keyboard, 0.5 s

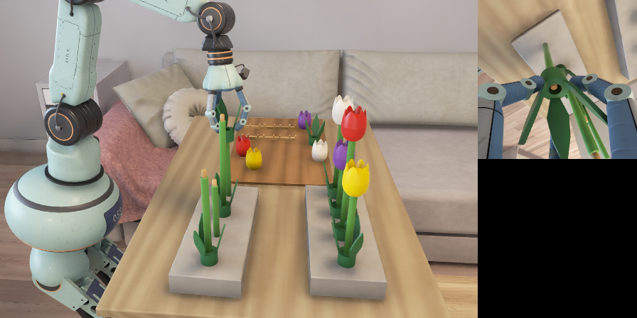R -35 419 1020, 7 98 -17, 39 -19 -90, 35, tips 0 -26 145, 22 13 146, -22 12 145. Base. Camera 665, -1 45 89, 100 1 0

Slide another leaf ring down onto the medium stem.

> d1 f24 i4 j2 x14 thumb 0 -10 4 index 11 7 4 middle -10 7 5
